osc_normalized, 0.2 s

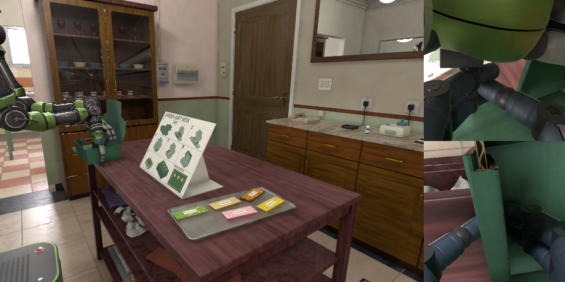R 489 -118 21, 6 9 -99, -6 99 9, 12, tips 0 -15 145, 12 13 146, -12 15 147. L 548 -111 113, 26 -85 -47, -12 45 -88, 0, tips 0 -6 138, 12 -4 147, -12 -5 147. Base. Camera 252 -1503 431, 54 81 -24, 84 -55 1

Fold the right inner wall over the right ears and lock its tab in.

[0.000, 0.000, 0.000, 0.000, 0.000, 0.000, 0.78, 0.000, 0.000, 0.000, 0.000, 0.000, 0.000, 0.000, 0.000, 0.000, -0.001, 0.001, -0.008, 0.000, 0.000, 0.000, 1.00, 0.000, 0.000, 0.000, 0.000, 0.007, 0.004, 0.000, 0.007, -0.001, 0.000, 0.000, 0.000]
